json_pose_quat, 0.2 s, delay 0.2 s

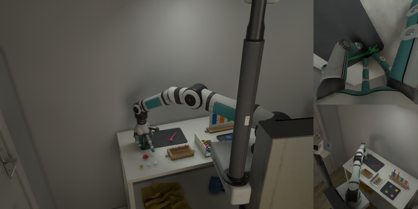R 560 521 819, 0 0 -100, -17 99 0, 36, tips 0 -26 147, 113 -37 129, 15 21 146, -16 21 146, -112 -37 130. Base. Camera -689 489 1733, 89 -4 -46, -7 -100 -4
{"arm": {"position": [0.560, 0.521, 0.819], "rotation": [0.001, 0.084, -0.997, 0.001], "gripper": 0.036, "thumb": [0.000, -0.026, 0.147], "index": [0.113, -0.037, 0.129], "middle": [0.015, 0.021, 0.146], "ring": [-0.016, 0.021, 0.146], "little": [-0.112, -0.037, 0.130]}, "base": [0.000, 0.000, 0.000]}

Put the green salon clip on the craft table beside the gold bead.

{"arm": {"gripper": 0.025, "thumb": [0.000, -0.020, 0.147], "middle": [0.012, 0.016, 0.147], "ring": [-0.012, 0.017, 0.146], "little": [-0.112, -0.037, 0.129]}}
